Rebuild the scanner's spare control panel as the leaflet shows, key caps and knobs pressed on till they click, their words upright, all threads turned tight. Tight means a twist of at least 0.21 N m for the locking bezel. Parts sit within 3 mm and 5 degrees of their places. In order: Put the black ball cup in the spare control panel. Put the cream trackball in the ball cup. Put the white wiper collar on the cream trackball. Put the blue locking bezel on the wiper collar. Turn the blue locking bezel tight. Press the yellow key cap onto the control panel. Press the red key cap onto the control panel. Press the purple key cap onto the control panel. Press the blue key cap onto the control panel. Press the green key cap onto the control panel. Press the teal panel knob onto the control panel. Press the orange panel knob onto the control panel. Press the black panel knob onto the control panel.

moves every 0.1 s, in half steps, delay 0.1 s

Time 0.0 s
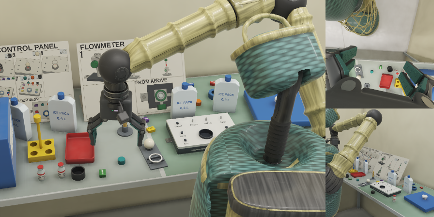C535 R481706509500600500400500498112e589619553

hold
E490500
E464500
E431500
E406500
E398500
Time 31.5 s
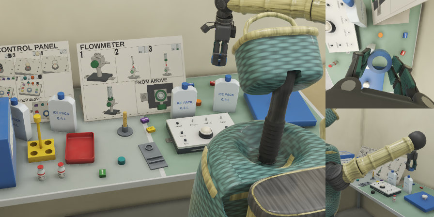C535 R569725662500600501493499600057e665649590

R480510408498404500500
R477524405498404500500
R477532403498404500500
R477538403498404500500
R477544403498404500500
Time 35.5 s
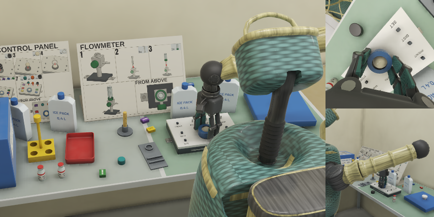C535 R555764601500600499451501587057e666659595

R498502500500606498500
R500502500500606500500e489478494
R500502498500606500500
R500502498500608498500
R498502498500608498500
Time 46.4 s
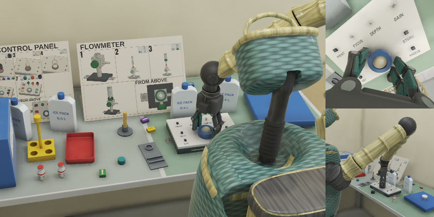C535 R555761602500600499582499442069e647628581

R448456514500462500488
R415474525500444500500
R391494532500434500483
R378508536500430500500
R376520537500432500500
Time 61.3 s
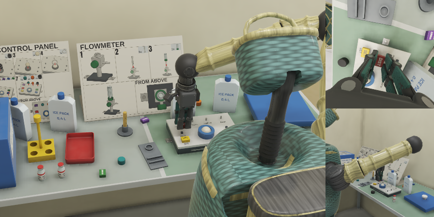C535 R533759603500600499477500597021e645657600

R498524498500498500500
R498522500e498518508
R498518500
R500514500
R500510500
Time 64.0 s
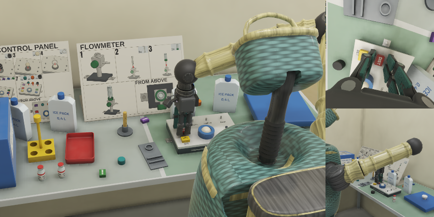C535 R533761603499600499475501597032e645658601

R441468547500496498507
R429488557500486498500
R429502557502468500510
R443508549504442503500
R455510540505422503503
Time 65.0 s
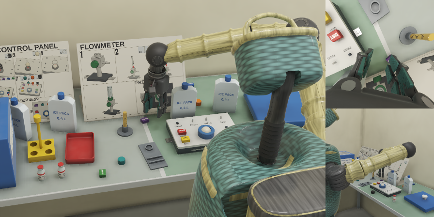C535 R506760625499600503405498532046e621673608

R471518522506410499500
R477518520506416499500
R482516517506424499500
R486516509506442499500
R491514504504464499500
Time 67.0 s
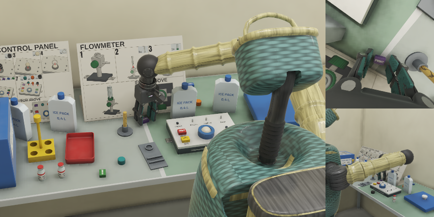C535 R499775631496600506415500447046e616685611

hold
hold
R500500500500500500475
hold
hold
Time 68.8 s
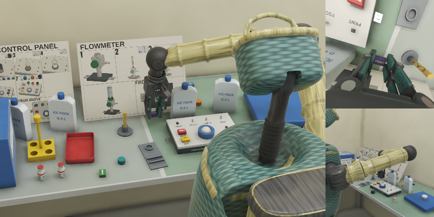C535 R508762623497600505401497490029e626674608

R522488484494594501500
R519488486494594501500
R521490486494594501500e516482493
R523490488494596501500e516478491
R523492488494596501500e515472489
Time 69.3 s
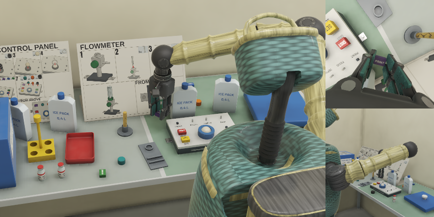C535 R514759619499600501429498571029e630667606

R521492488494594499500e511470488
R519492488496594497500e507470487
R520492492496594497500e507468487
R520494492496594497500e505464485
R518494493495596497500e503466484
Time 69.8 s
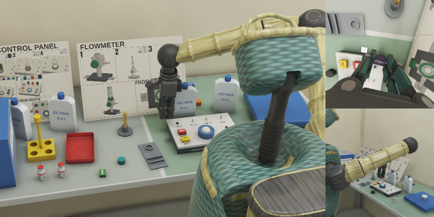C535 R520757617500600498510502600029e632658602

R515496495495594497500
R517494497497594495500
R517496497497594493500
R515496497497592493500
R516498499497582493500
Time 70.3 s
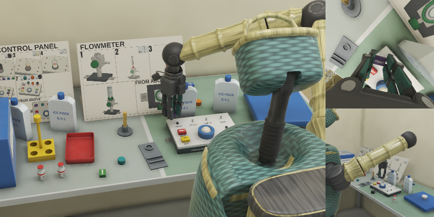C535 R524756616501600495583502556029e631649598

R518500502499568496500
R522508505499544496500
R523514507500520498500
R517514506500506500500
hold
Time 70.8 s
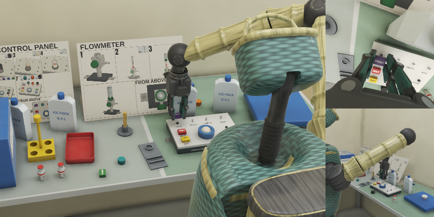C535 R530759617502600493597500524029e633646596

hold
R498498500
R500500500
R500510500
R500520500
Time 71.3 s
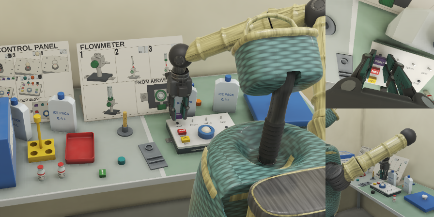C535 R530759617502600493597500524029e633646596

R500524502
R500522502
R500516500
R498512500
R498512500
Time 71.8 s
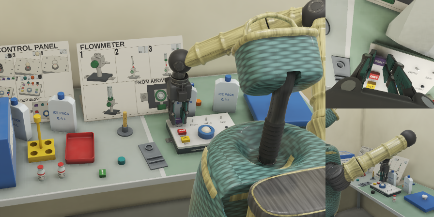C535 R530765617502600493597500524029e631649598

R500512500
R500512500
R500510500
R498506500
R498500500
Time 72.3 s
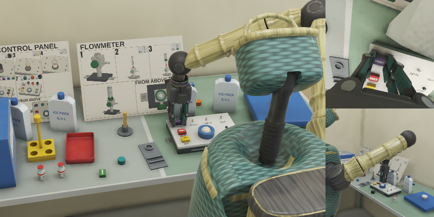C535 R530766617502600493597500524029e631649598

R498496500
R498494500
R498492500
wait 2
R500498498
R500498498500500500500
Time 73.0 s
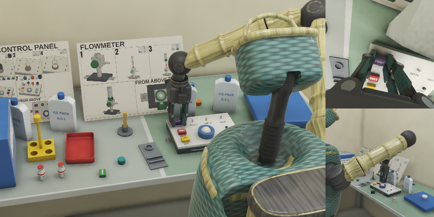C535 R530766617502600493597500524029e631649598

hold
hold
R500500500
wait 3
R500500500500500500510
hold
hold
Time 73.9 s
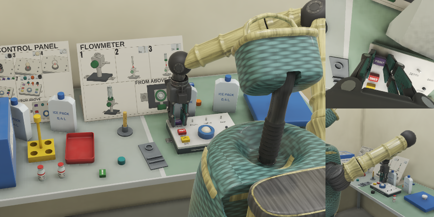C535 R530766617502600493597500525040e631649598

hold
R500492498
R498466500500502500500
R498434500
R500402502500506500500
R503384507500514498500
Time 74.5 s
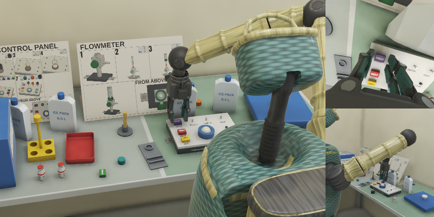C535 R530756617502600493597500523040e634644595

R506376522503536496500
R511382537503560496500
R521402557505580497500
R531430576505592497500
R542464591505598497500
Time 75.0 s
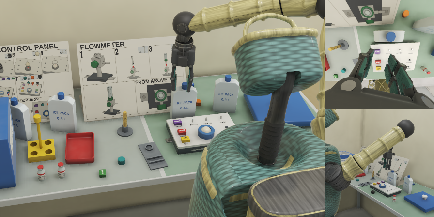C535 R533727628501600496596498473040e637629584

R552492601505598497500
R559516606505594497500
R557534606504588499500
R554552605504580499500
R547562606504566499500
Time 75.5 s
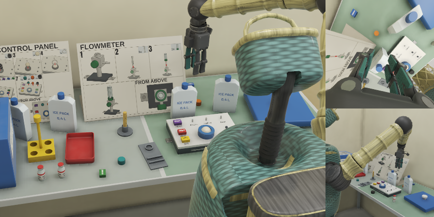C535 R548729655500600498541498409040e634630585

R535572607504540501500
R523578607504518501500
R508584606
R492586605
R476586597
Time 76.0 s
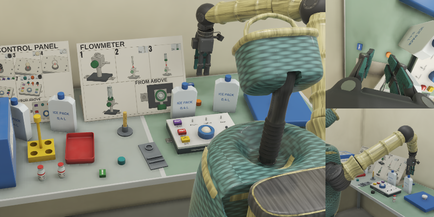C535 R555749683500600499515499401040e624650598

R470582586
R470566563
R477548540
R488524518
hold
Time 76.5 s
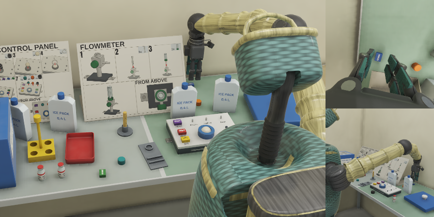C535 R549766701500600499516499401040e612669606

R498500500502500500500
hold
R498504498
R501514496500498500500
R503526495500496500500
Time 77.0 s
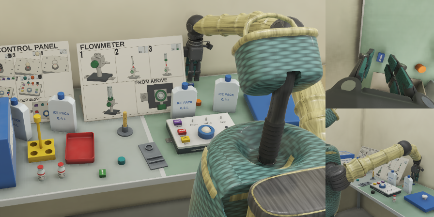C535 R548767701500600500516500401040e612669607

R503534496
R500534498500498500500
R500526498
R498518498
hold
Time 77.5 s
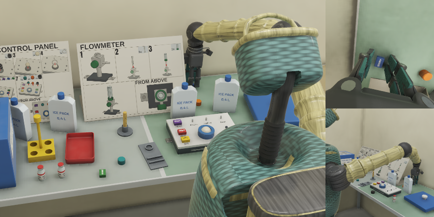C535 R549775700500600500518500402040e612673608

hold
R500498500500500500473
hold
hold
hold
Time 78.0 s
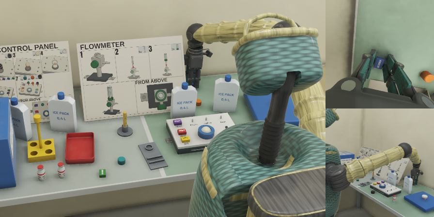C535 R549775700500600500518500402021e612673608

hold
hold
R500474498
R500444498
R501410496
R502392490e507438477
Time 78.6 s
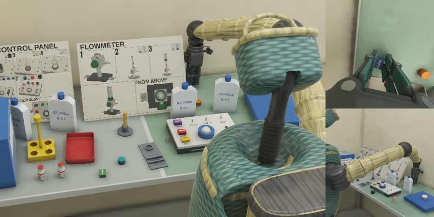C535 R549768700500600500518500402022e614667606

R505378478
R510378461
R517386440500494500500
R522404423500484500500
R524430413498456500500
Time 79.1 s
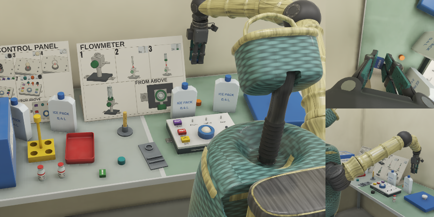C535 R552737690500600501521501402022e624644595

R524454413498426498500
R525476421498410498500
R521488429498406500500
R519496430498404500500
R521500431498404498500
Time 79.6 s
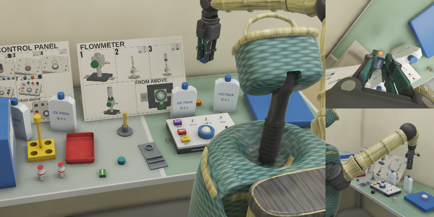C535 R558728669500600501580501440022e645638589

R521506429498402498500
R521510427498402500500
R521514429498404500500
R521518429500406500500
R520522426500406498500
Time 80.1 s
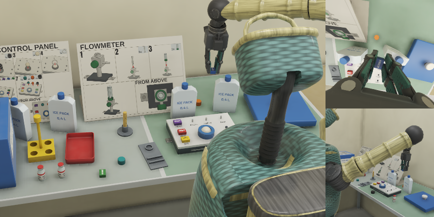C535 R563729650500600501597500526022e664642586

R521524427498404498500
R521526429498404498500
R521530431498404500500
R518532432498406500500
R518534432498406500500
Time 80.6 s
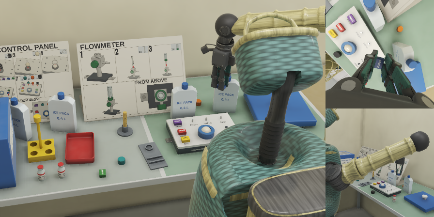C535 R569736631500600501541499591022e678651585

R522544423500410498500
R524552413500420500500
R525562409498450500500
R524568417498482500500
R517564440498496500500
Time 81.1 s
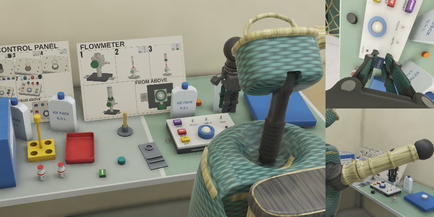C535 R575750609500600501477499597022e688659583

R510550463
R504528482
hold
hold
hold
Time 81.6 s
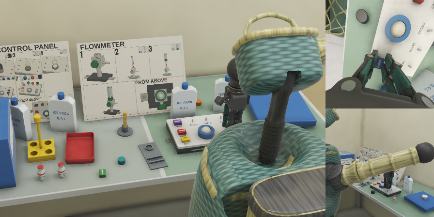C535 R577759602500600500476500597022e689661584

R498510500
R498520500
R498522500
R498520500
R498516500
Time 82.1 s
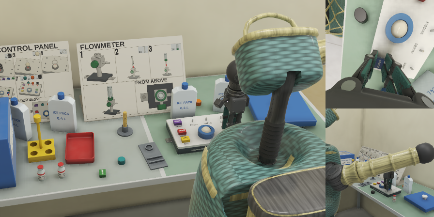C535 R577763602500600500476500597022e688662585

R498514500
R500512500
R500510500
R500510500
R500512500
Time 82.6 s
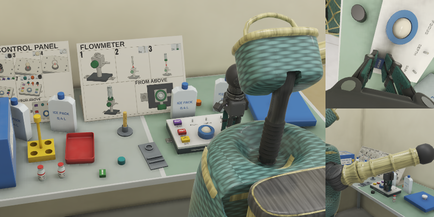C535 R577766602500600500476500597022e687663586

R500508500
R500504500
R500498500
R500496500
R500494500
hold
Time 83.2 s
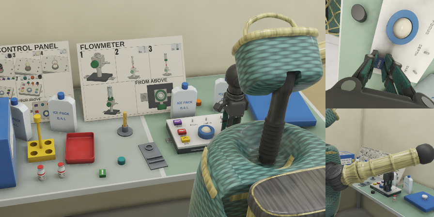C535 R577766602500600500476500597022e687663586

hold
R500500500
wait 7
R500500500500500500510
hold
hold
hold
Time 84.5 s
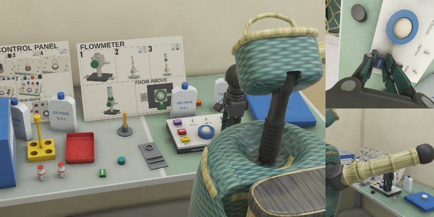C535 R577766602500600500476500597032e687663586

R498494500
R496470497
R487448493
R459442481
R428450471500502498500
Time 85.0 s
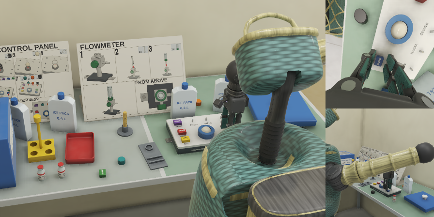C535 R575758601500600500476500597032e685658585

R402464461
R387478452500504500504
R382490449
R382496449500504502505e375476531
R382504449e373486529
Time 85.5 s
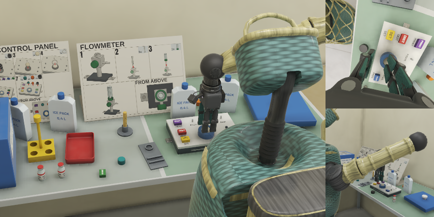C535 R548751589501600501479500598038e655647592

R382508451498502502503
R382510449498502502500
R382512449500504502500
R382516449
R382518451500502502504
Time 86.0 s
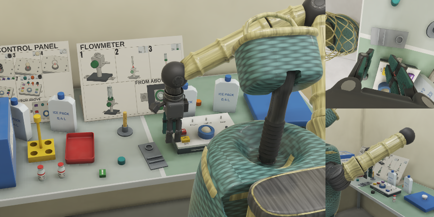C535 R516754576501600500482500598042e619645596

R382520451500504502500
R384524451
R386524451500504502500
R386526451
R391530455502504502500
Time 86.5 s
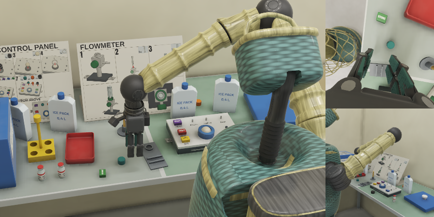C535 R485759562501600500485501599046e585649592

R402530459
R427530468500502502500
R453526482500502502500
R477514493
hold
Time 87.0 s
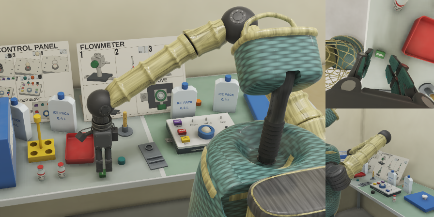C535 R465767554501600500487500599046e567655587

hold
hold
hold
hold
R502500500
hold
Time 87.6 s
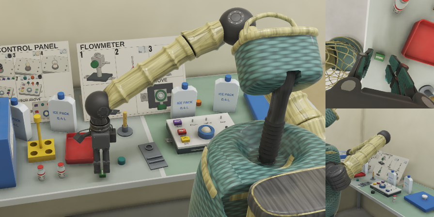C535 R465767554500600500487500599046e567655587

hold
R500502500
R500512500
R500524500
R500530500500502500500
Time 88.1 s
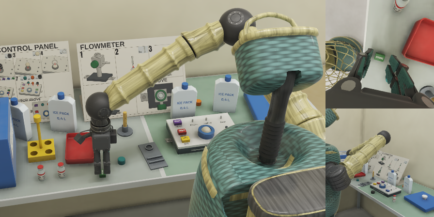C535 R465769554500600500487500599046e566656588

R500530500
R502524500
R502518500
hold
hold
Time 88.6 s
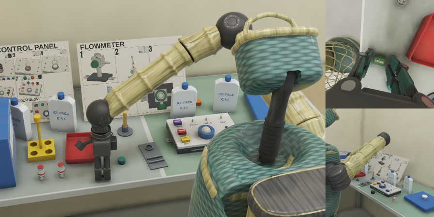C535 R465775554500600500488500599046e565659588

R498498500500500500474
hold
R500500500
hold
hold
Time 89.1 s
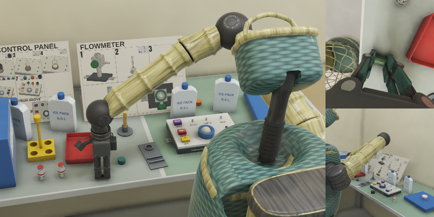C535 R465775554500600500488500599029e565659588

hold
R506480501500502500500
R515460507500506500500
R542450523500518500500
R571454539500532500500
R594460550500542500500e596446510
